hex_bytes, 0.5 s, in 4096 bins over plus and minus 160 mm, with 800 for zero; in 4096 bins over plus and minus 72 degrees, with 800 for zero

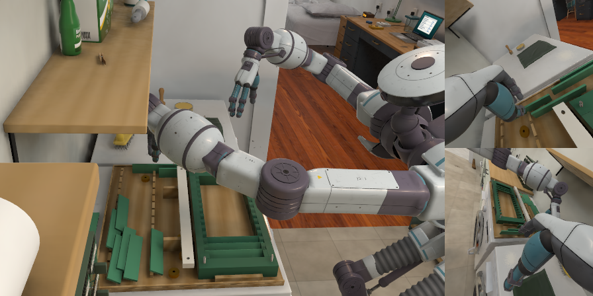R 126 631 1485, 0 100 0, -47 0 -88, 119, tips 21 -14 152, 34 130 154, 9 130 155. L -169 732 1272, -1 100 8, 12 8 -99, 16, tips 21 -40 153, 29 -76 155, 6 -76 154. Base. Camera 825, 3 48 88, 100 -7 0

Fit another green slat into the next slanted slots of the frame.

8008008008008008000008008008008008008008008008007F47D28AD7FE808816DCA800800800800800800800800800800800800
